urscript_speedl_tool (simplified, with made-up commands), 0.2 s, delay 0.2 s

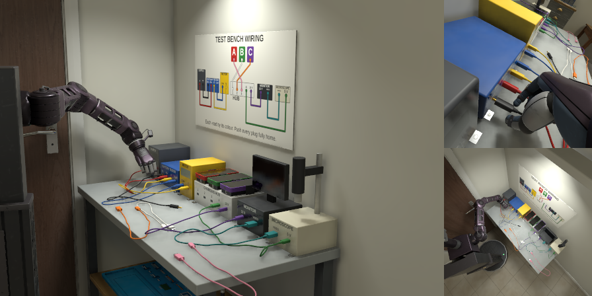R -265 478 1930, 22 95 23, 50 9 -86, 9, tips 12 24 104, 13 54 105, 5 37 62, -8 34 55, -18 32 50. Base. Camera 523, 0 19 98, 100 0 0

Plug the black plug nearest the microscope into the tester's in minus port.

speedl(in_tool([0.000, 0.000, 0.000, 0.00, 0.00, 0.00]), a=5)
rq_move(240)
set_thumb([-0.001, 0.020, -0.001])
set_index([0.001, -0.019, 0.000])
set_middle([0.000, 0.000, 0.000])
set_ring([0.000, 0.000, 0.000])
set_little([0.000, 0.000, 0.000])
set_base([0.000, 0.000, 0.00])
